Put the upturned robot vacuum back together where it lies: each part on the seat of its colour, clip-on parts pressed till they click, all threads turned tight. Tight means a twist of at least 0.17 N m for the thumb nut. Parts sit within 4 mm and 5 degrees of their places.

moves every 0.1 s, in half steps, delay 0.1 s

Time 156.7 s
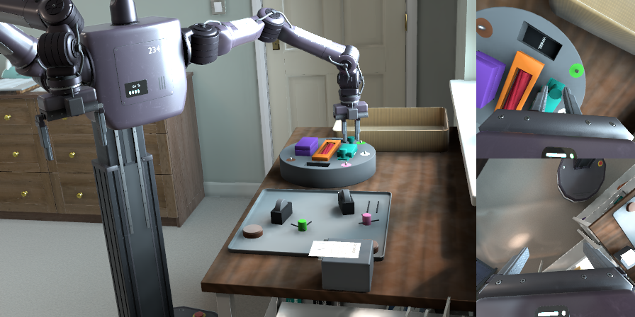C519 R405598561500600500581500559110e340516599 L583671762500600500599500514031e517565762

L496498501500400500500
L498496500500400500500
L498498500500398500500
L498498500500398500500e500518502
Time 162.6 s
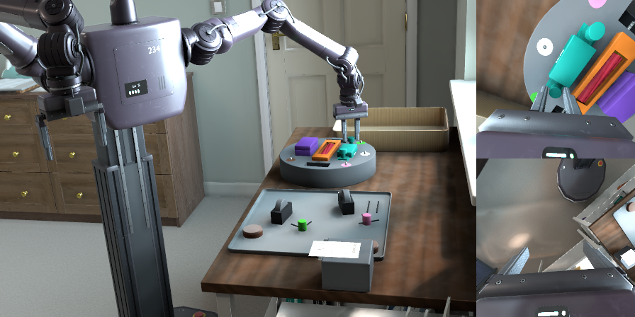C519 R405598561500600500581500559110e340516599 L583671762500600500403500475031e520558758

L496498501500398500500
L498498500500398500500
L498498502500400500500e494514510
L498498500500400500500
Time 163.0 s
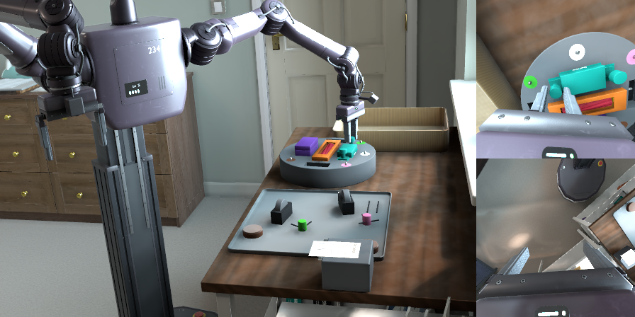C519 R405598561500600500581500559110e340516599 L583671762500600500449500414031e520560759

L498498500500398500500
L496498501502398500500
L496498501500400500500
L498498500500400500500
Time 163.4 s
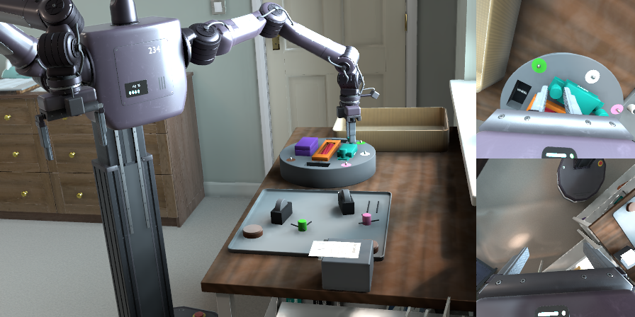C519 R405598561500600500581500559110e340516599 L583671762500600500515500401031e519561760

L498498500500398500500
L498498500500398500500
L498496500500400500500e497516505
L496498501500400500500
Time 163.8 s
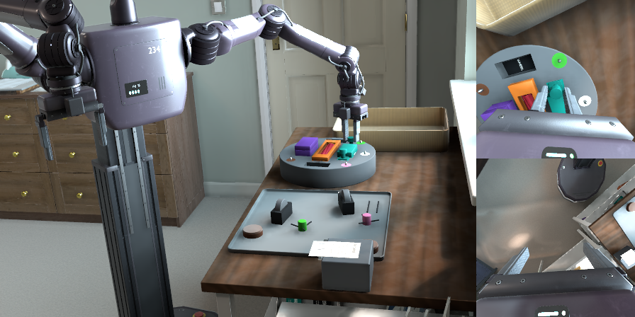C519 R405598561500600500581500559110e340516599 L583671762500600500586500448031e518564761

L496498501502400500500
L496498501502400500500
L498498498500398500500
L498498500500398500500
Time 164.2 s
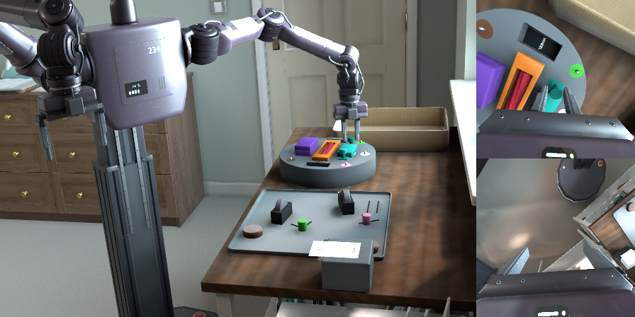C519 R405598561500600500581500559110e340516599 L583671762500600500597500523031e517565762

L498498500500400500500
L498498500500400500500e498518502
L498496500500398498500
L496496501500398500500
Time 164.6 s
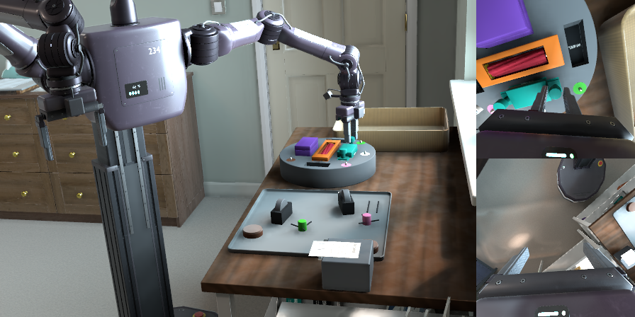C519 R405598561500600500581500559110e340516599 L583671762500600500561500579031e517567762

L496498501500400500500
L498500498500400500500
L498498498500400500500
L498496500500398500500
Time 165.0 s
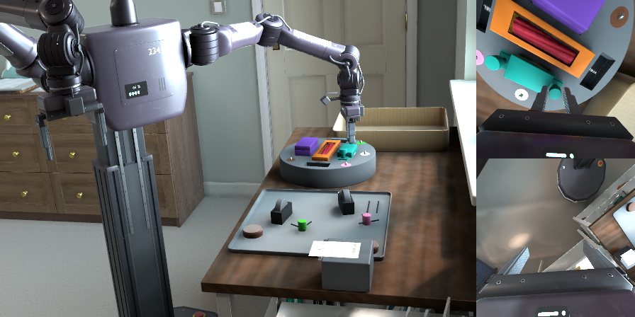C519 R405598561500600500581500559110e340516600 L583671762500600500487500599031e516569763

L497498503500406500500e498516500
L498498500500442498500
hold
L496498501500498500500
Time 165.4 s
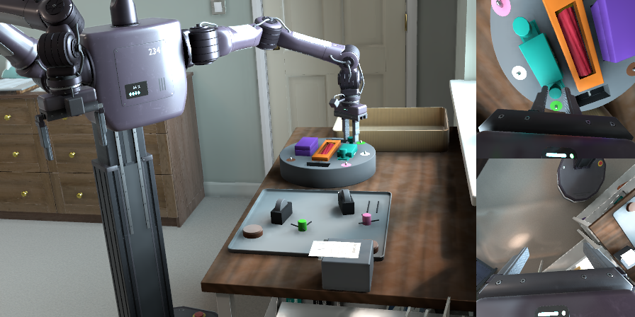C519 R405598562500600500581500559110e340516600 L583671762500600500437500578031e515572764

L498498500500500500469
hold
hold
hold
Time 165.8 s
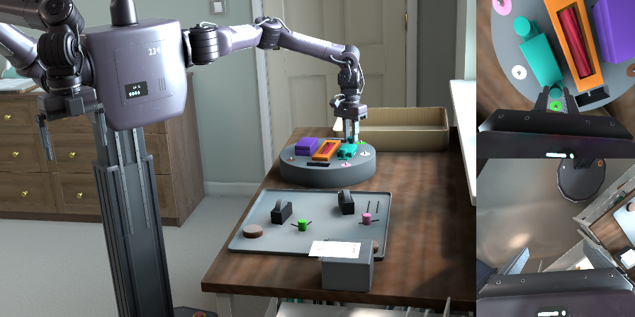C519 R405598561500600500581500559110e340516600 L583671762500600500437500578024e515572763

hold
hold
L496498501500544500500
L496498501500588500500
L496498501500600500500
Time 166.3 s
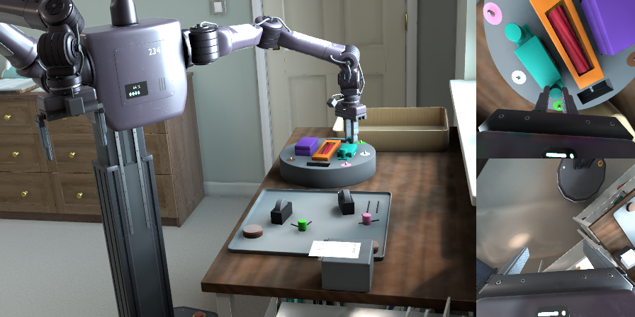C519 R405598561500600500581500559110e340516600 L583671762500600500466500594023e516570763

L496498501500600500500
L496498501500602500500
L496498501500602500500
L496498501500600500500e505496495
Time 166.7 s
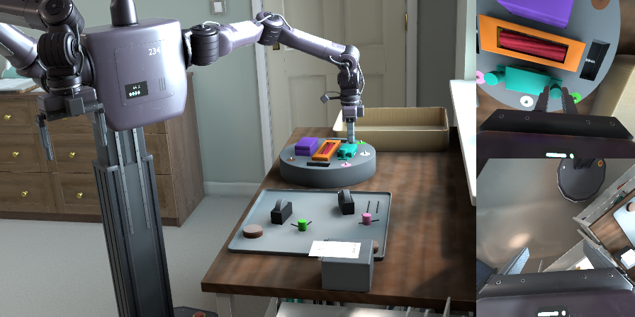C519 R405598561500600500581500559110e340516600 L583671762500600500533500594023e516568763

L496498501500600500500
L497498503500602500500
L497498503500602500500
L497498503500600500500
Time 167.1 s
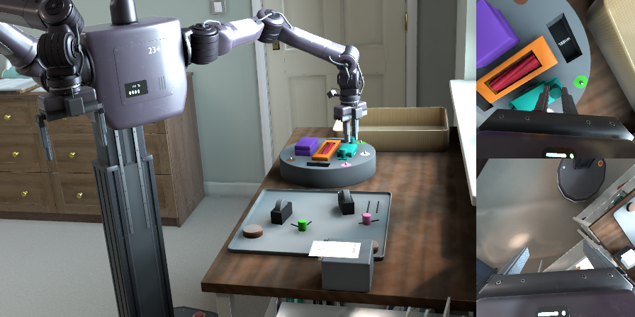C519 R405598561500600500581500559110e340516599 L583671762500600500594500535023e517565762

L497496503500600500500
L497496503500600500500e503498497
L497496503500602500500
L497496503502602500500
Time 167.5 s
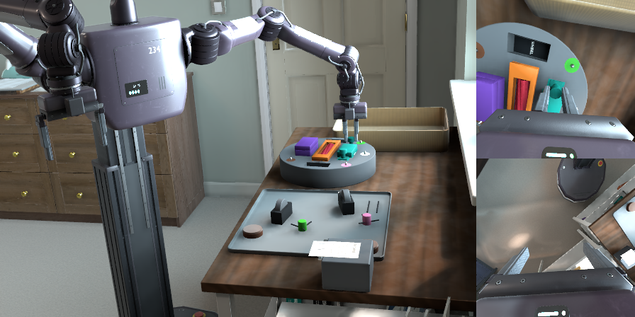C519 R405598561500600500581500559110e340516599 L583671762500600499591499459023e517564761

L497496503502600500500
L497496503502600500500
L497496503502602500500
L498496502502602500500
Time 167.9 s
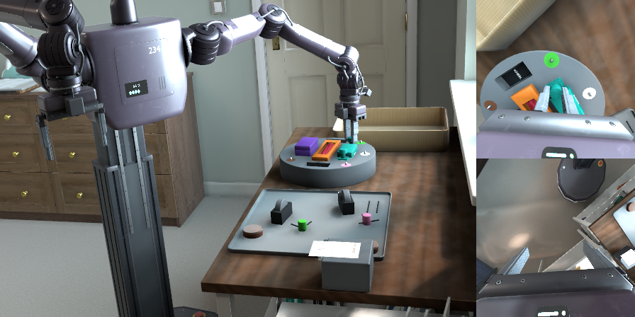C519 R405598561500600500581500559110e340516599 L583671762500600499536499407023e519561760

L498496502502600500500e505498495
L498496502502600500500
L498496502502600498500
L498496502502602498500
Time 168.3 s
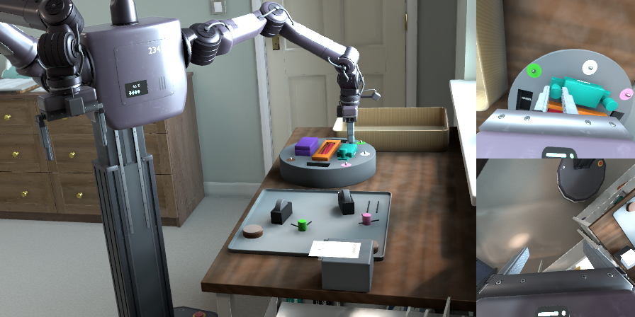C519 R405598561500600500581500559110e340516599 L583671762499600499460499408023e520560759

L498496500502602498500
L498496500500600498500e502494498
L496496501500600500500
L496496501500602498500
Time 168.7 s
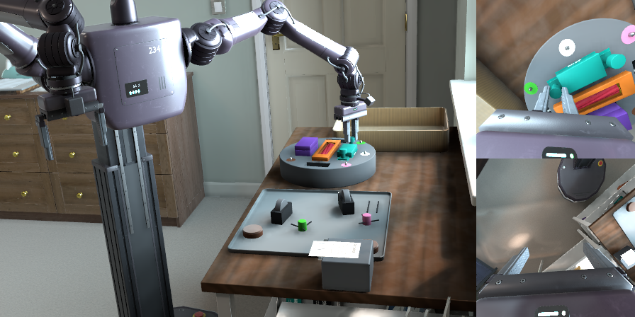C519 R405598561500600500581500559110e340516599 L583671762499600500407499462023e520558758

L496496501500594498510
L496496501500558500508
hold
hold
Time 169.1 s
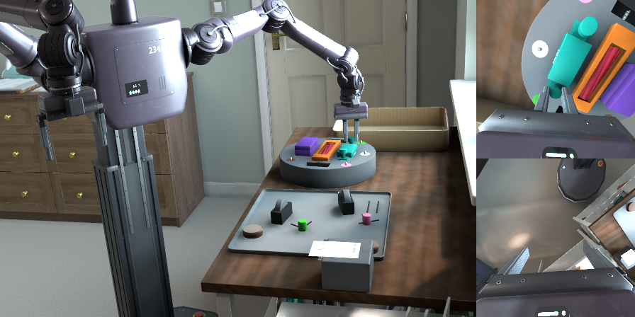C519 R405598561500600500581500559110e340516599 L583671762499600500400499507023e521557757

L496496501500500500500
hold
hold
hold
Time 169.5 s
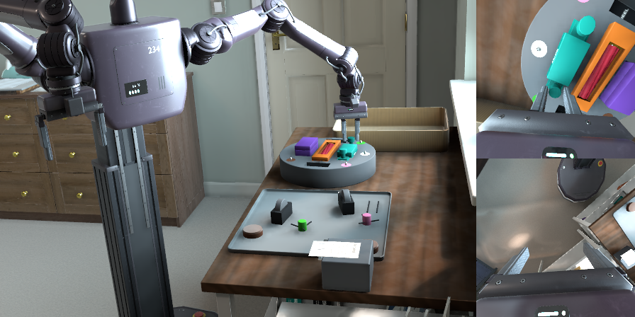C519 R405598561500600500581500559110e340516599 L583671762499600500400499508031e521557757

hold
L498498500500456498500
L498498500500412498500
L496498501500400500500e497518507
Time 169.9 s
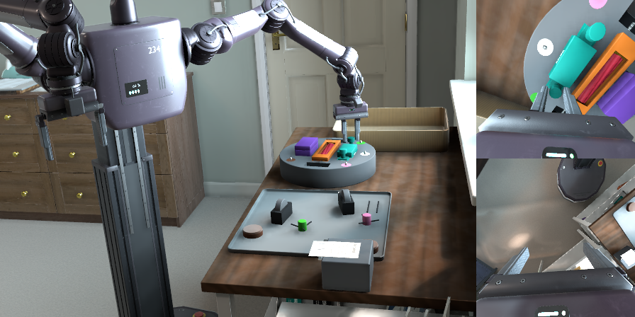C519 R405598561500600500581500559110e340516599 L583671762500600500401500484031e521557757

L496498501500400500500
L498498500500400500500
L496498501500400500500
L498498498500398500500
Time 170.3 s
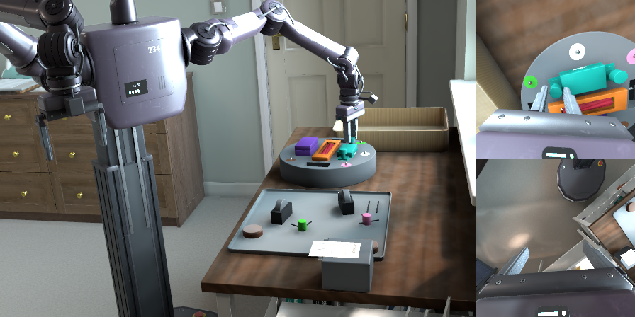C519 R405598561500600500581500559110e340516599 L583671762500600500449500414031e519559759

L498496500500398500500
L498496500500400500500
L498498500500400500500e497512505
L498498500500398500500
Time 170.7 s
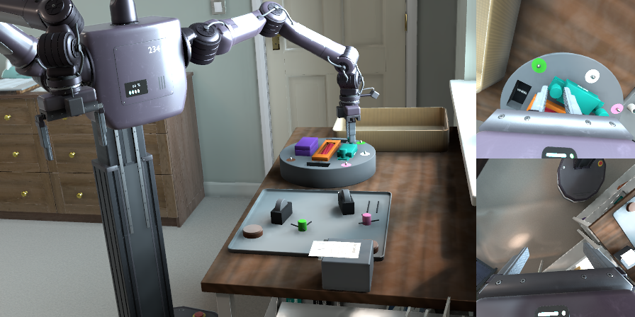C519 R405598561500600500581500559110e340516599 L583671762500600500514500401031e519560760

L498498500500398500500
L497498503500400500500
L498498500500400500500
L498498500500398500500e497516507
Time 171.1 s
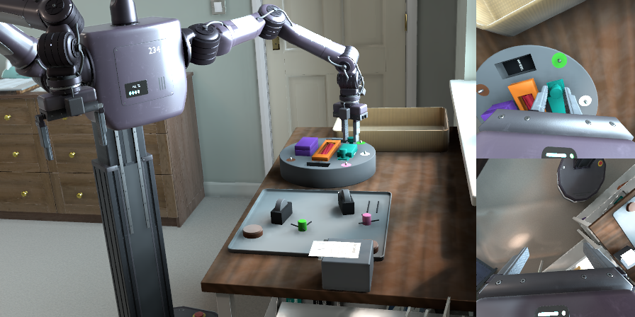C519 R405598561500600500581500559110e340516599 L583671762500600500580500440031e518562761

L498498498500398500500
L498498498500400500500
L497498503500400500500
L498496500500398500500
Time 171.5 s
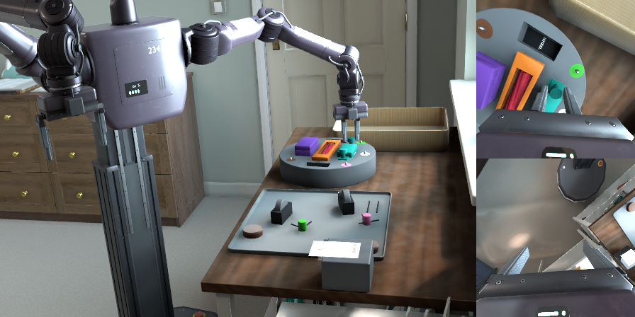C519 R405598561500600500581500559110e340516599 L583671762500600500599500513031e517565762

L496498501500398500500
L498498500500400500500
L498498500500400500500e500514500
L498498498500398500500
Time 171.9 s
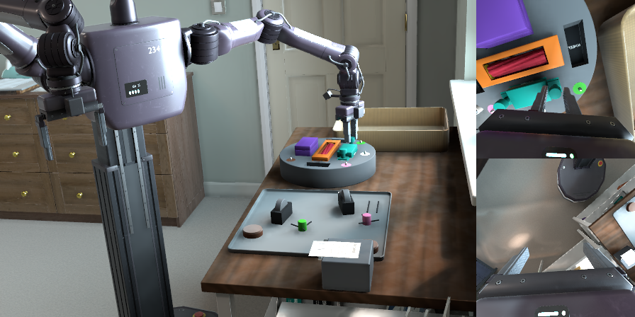C519 R405598561500600500581500559110e340516599 L583671762500600500561500579031e517567762

L498498500500398500500
L496498501500400500500
L496498499500400500500e496516501
L498496500500398500500
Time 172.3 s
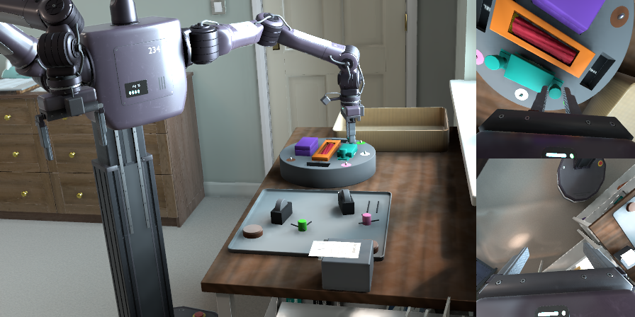C519 R405598561500600500581500559110e340516599 L583671762500600501488499599031e516569763

L498496500500406500500
L496498501500444500500
L498498500500482498500
hold
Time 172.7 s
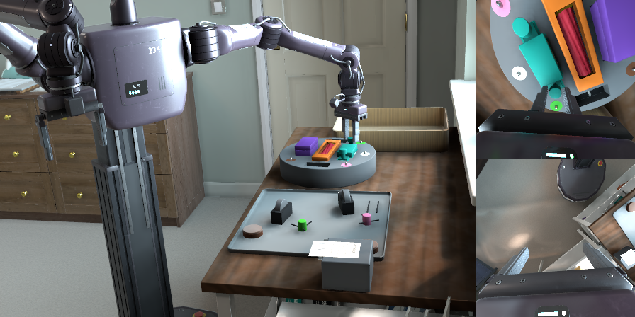C519 R405598561500600500581500559110e340516599 L583671762500600500437500578031e515572763

L498498500500500500469
hold
hold
L496498501
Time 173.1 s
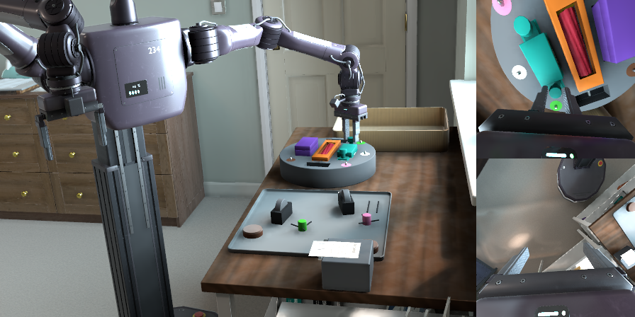C519 R405598561500600500581500559110e340516599 L583671762500600500437499578031e516571763

hold
hold
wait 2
L496498501500544500500
L496498501500586500500
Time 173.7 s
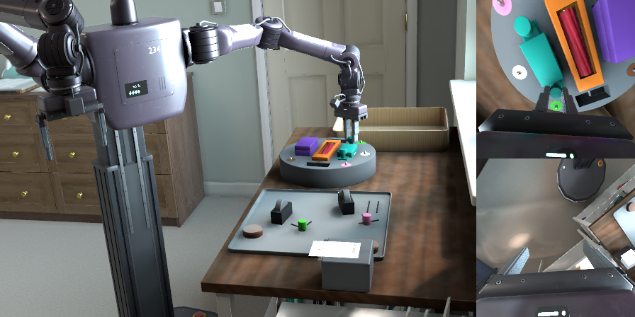C519 R405598561500600500581500559110e340516599 L584671762500600500441500581023e516571763

L496498501500600500500
L496498501500602500500
L496498501500602500500e503498497
L496498501500602500500
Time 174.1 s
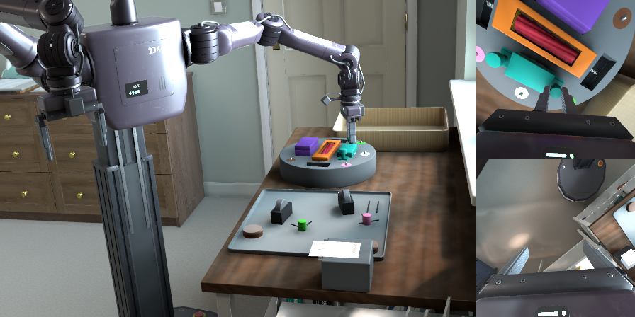C519 R405598561500600500581500559110e340516599 L584671762500600500504500600023e516569763

L497498503500600500500
L497498503500600500500
L497496503500602500500
L497496503500602500500
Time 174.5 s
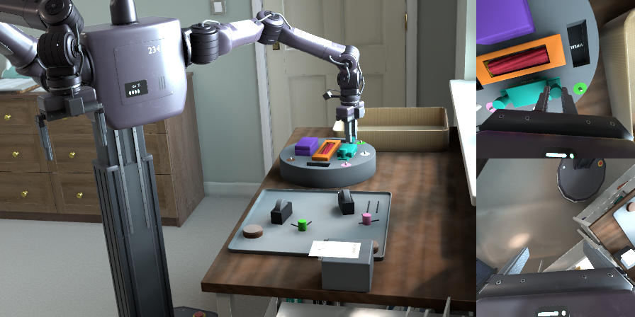C519 R405598561500600500581500559110e340516599 L583671762500600500579500561023e517566762

L497496503500600500500
L497496503500600500500
L497496503500602500500e505496495
L497496503500602500500
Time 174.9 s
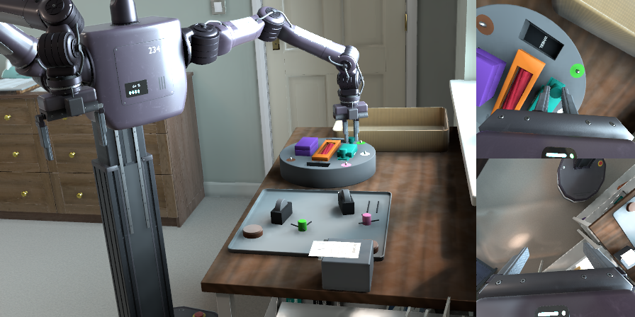C519 R405598561500600500581500559110e340516599 L583671762500600500600500497023e517564761

L498496502500600500500
L498496502500600500500
L498496502502602500500
L498496502502602500500
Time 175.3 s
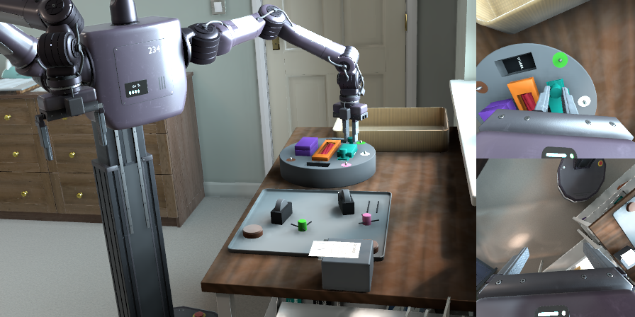C519 R405598561500600500581500559110e340516599 L583671762500600499569500428023e518563760

L498496502500600500500e503498497
L498496502500600498500
L498496502500602498500
L498496500500602498500
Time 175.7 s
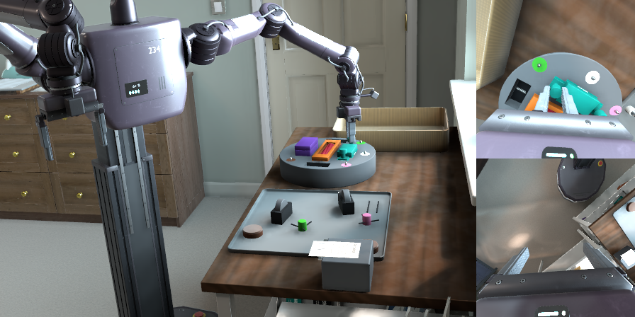C519 R405598561500600500581500559110e340516599 L583671762500600500499500400023e519561760

L498496500500602500500
L498496500500602500500
L498496500500600498500
L498496500500600498500e502496498
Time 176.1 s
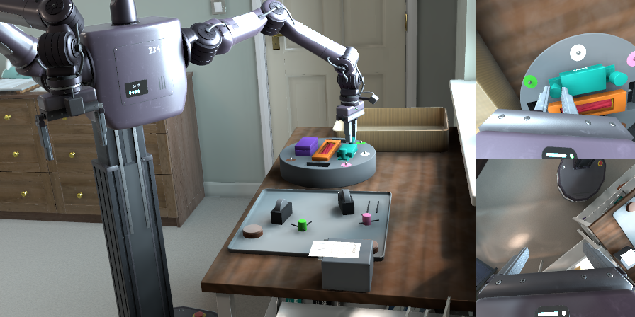C519 R405598562500600500581500559110e340516599 L583671762499600500428499430023e520559758

L498496500500602498500
L496496501500596498500
L496496501502562500500
hold
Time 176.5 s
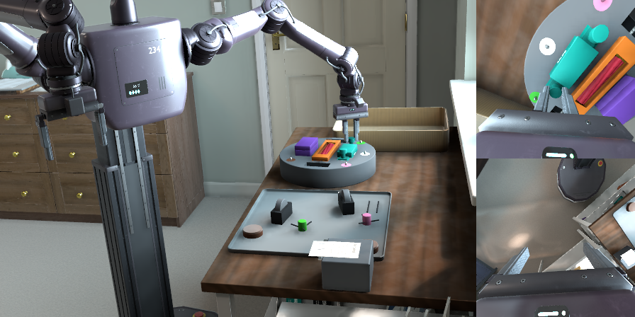C519 R405598562500600500581500559110e340516599 L583671762500600500400500497024e521557757

L496496499500508500500
hold
hold
hold
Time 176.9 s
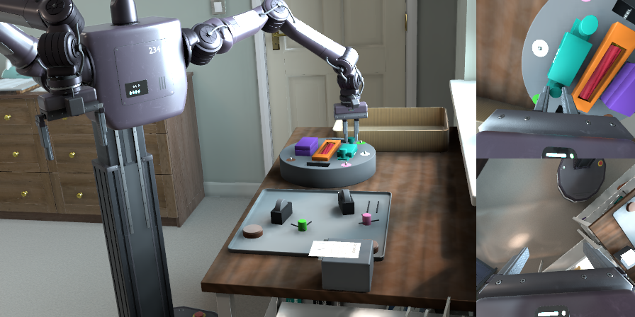C519 R405598562500600500581500559110e340516599 L583671762500600501400500506023e521557757

hold
L496496499498502500510
hold
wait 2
L498498500
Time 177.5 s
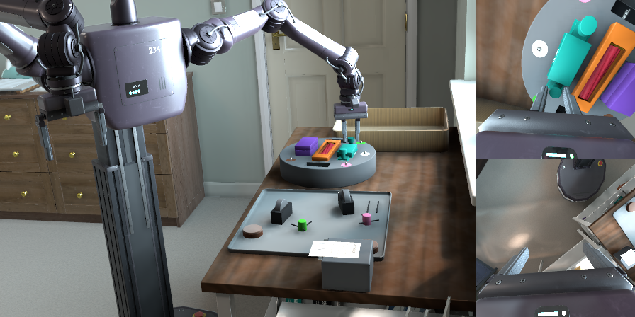C519 R405598561500600500581500559110e340516599 L583671762500600500400500507033e521557757

hold
L498494500
L498482500
L495468495
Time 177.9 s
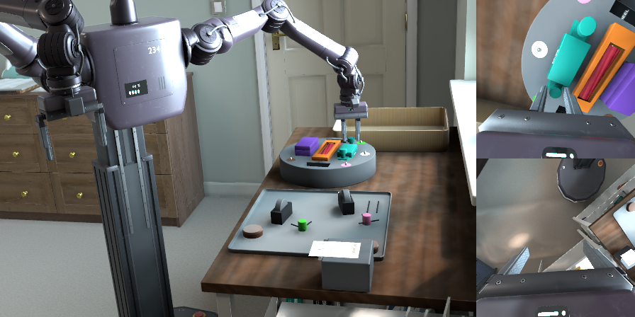C519 R405598561500600500581500559110e340516599 L583671762500600500400500507033e521557757

L492460481
L488464462502498500497
L484480438e491496508
L480494418500498500500
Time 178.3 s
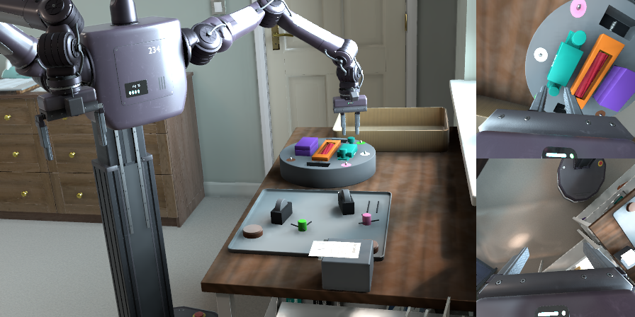C519 R405598561500600500581500559110e340516599 L582663756500600501400500507033e518552759

L477500405498498500500
L474500399500498500500
L474498397500496500500
L474498397
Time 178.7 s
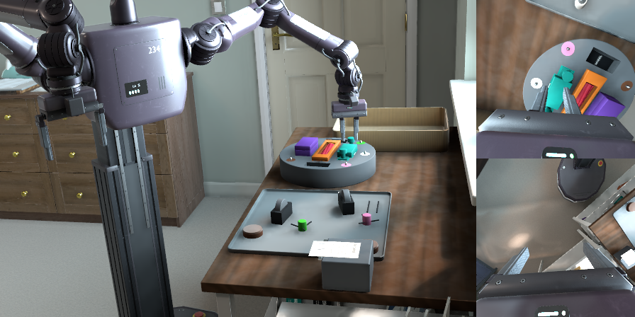C519 R405598561500600500581500559110e340516599 L578663737500600500400500505030e518553759

L476502397500498500500
L476506399500498500500
L474510399498496500500
L474516399
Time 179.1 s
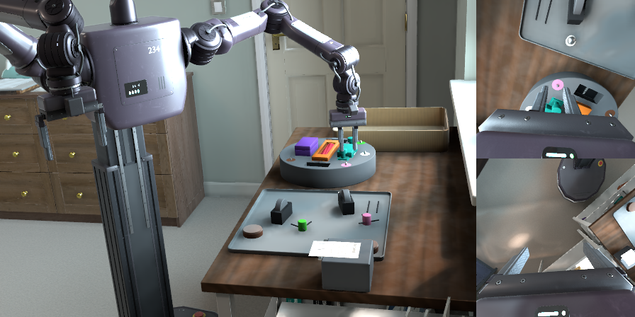C519 R405598561500600500581500559110e340516599 L573664714500600501400500503030e523559755

L474520399500498500500
L474522397500498500500
L476524397500496500500
L477524405
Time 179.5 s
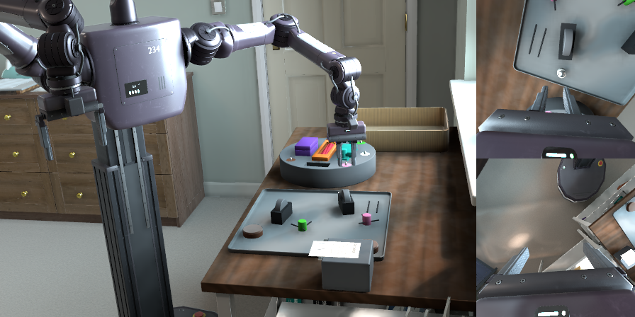C519 R405598561500600500581500559110e340516599 L568668691499600500400499501030e529570747

L478522417500498498500
L482516434
L487510460e511518465
L494506481
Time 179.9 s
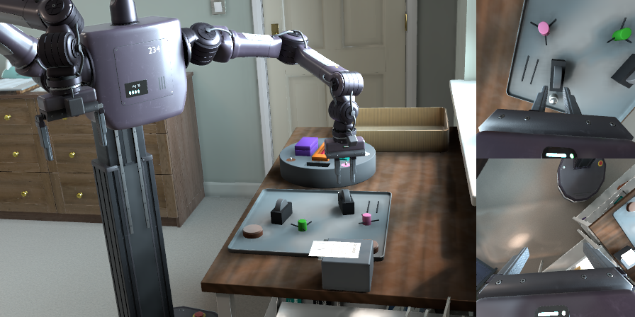C519 R405598561500600500581500559110e340516599 L564674672500600500400500499030e534582735

L497502495
hold
L498500502
hold
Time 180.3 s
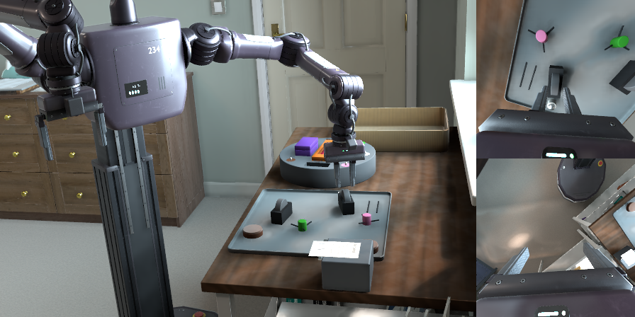C519 R405598561500600500581500559110e340516600 L563675669500600500400500499030e535582733

hold
hold
L498508502
L498518502
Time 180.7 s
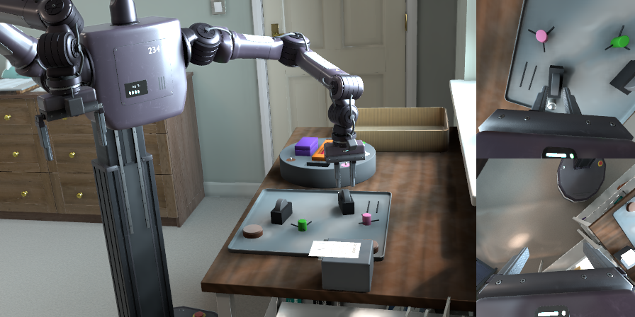C519 R405598561500600500581500559110e340516599 L563675669500600500400500499030e535582733

L498524502
L498528500
L498524500
L498514500
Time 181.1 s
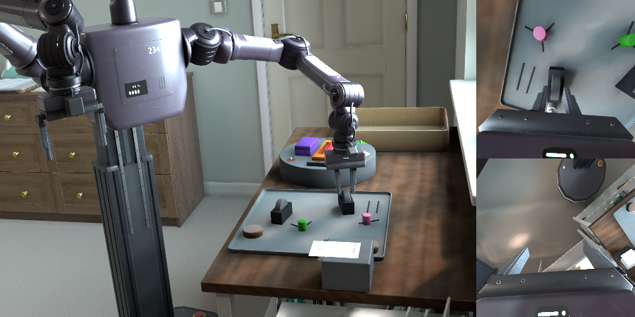C519 R405598561500600500581500559110e340516599 L563682670500600500400500499030e535585732

L498504500
hold
L498498500500500500470
hold
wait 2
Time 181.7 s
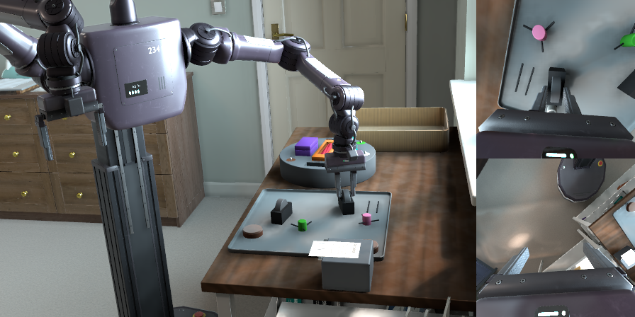C519 R405598561500600500581500559110e340516599 L563683670500600500400500499030e535585731

hold
hold
hold
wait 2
L497490503
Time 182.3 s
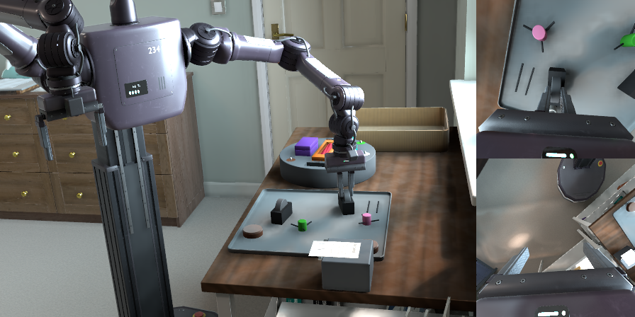C519 R405598561500600500581500559110e340516599 L563683669500600500400500499017e535585731

L497478505500498500500
L497452513500492500500
L493428524500486500500
L488420539500478500500
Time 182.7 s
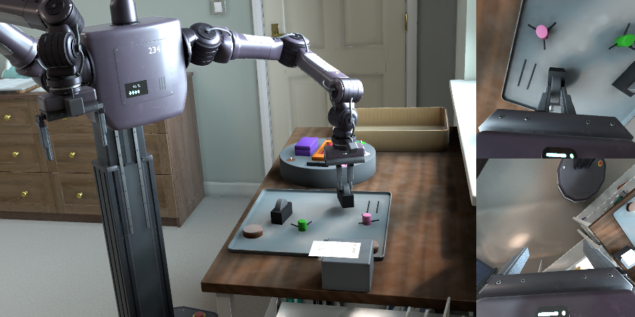C519 R405598561500600500581500559110e340516600 L563673672500600500400500493017e534580736

L484424550500470500500
L484446557500466500500
L484470559500466500500
L483488561500464502500
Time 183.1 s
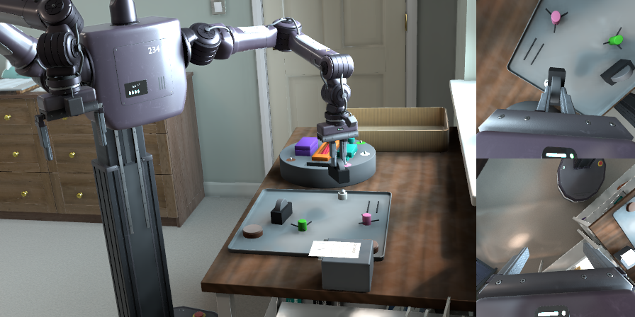C519 R405598562500600500581500559110e340516599 L560662683500600500404500472017e531572745

L483496563500464502500
L483498561500464500500
L483498561500464500500
L483498561500464500500
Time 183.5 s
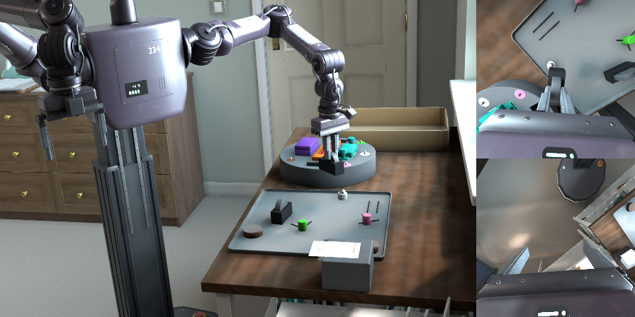C519 R405598561500600500581500559110e340516599 L556661696499600500416500446017e524562754

L483498563500464500500
L483498561500466500500
L483496561500466500500
L483496561500464500500e466476524
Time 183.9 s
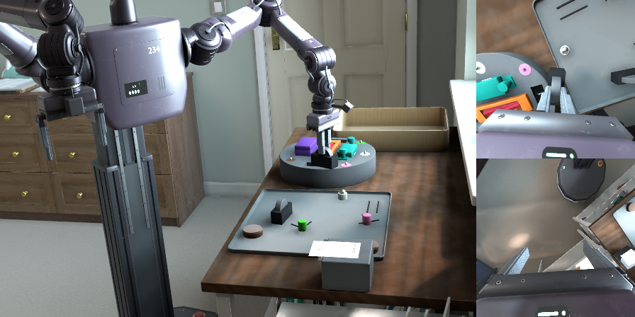C519 R405598561500600500581500559110e340516599 L553661710499600500433499425017e517552760

L482498559500464500500
L485498554500468498500
L488498548502474500500
L491502533502482500500
